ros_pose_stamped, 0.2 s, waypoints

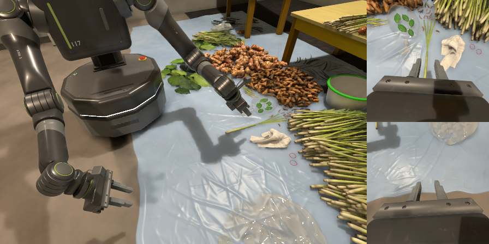R 671 -15 157, 11 62 -78, 99 -17 0, 35. L 439 559 127, 2 59 -81, 100 -4 0, 34. Camera 989 112 708, -71 18 -68, 33 94 -9
right_pose: {position: {x: 0.6708, y: -0.0147, z: 0.1573}, orientation: {x: -0.720, y: -0.608, z: -0.256, w: 0.214}}
right_gripper: {position: 0.0345}
left_pose: {position: {x: 0.4393, y: 0.5592, z: 0.1266}, orientation: {x: -0.687, y: -0.658, z: -0.223, w: 0.214}}
left_gripper: {position: 0.0344}

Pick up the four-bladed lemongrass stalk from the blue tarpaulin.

right_pose: {position: {x: 0.6704, y: -0.0148, z: 0.1372}, orientation: {x: -0.720, y: -0.608, z: -0.256, w: 0.215}}
left_pose: {position: {x: 0.4394, y: 0.5593, z: 0.1073}, orientation: {x: -0.687, y: -0.658, z: -0.223, w: 0.214}}
